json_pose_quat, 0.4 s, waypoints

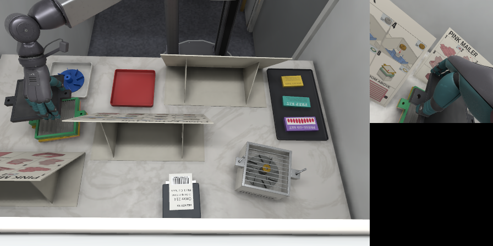R 656 -529 204, -3 6 -100, 100 -6 -3, 83, tips 15 -3 123, 21 94 122, 4 96 123, -13 99 120, -28 91 103. Base. Camera 1035 -166 902, -40 4 -92, 3 100 3
{"arm": {"position": [0.656, -0.529, 0.204], "rotation": [0.032, -0.727, -0.686, -0.010], "gripper": 0.083, "thumb": [0.015, -0.003, 0.123], "index": [0.021, 0.094, 0.122], "middle": [0.004, 0.096, 0.123], "ring": [-0.013, 0.099, 0.120], "little": [-0.028, 0.091, 0.103]}, "base": [0.000, 0.000, 0.000]}

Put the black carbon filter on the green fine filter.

{"arm": {"position": [0.657, -0.536, 0.113], "rotation": [0.031, -0.725, -0.688, -0.010], "gripper": 0.069, "thumb": [0.019, 0.063, 0.101], "index": [0.020, 0.058, 0.121], "middle": [0.004, 0.069, 0.120], "ring": [-0.013, 0.088, 0.122], "little": [-0.028, 0.091, 0.104]}}
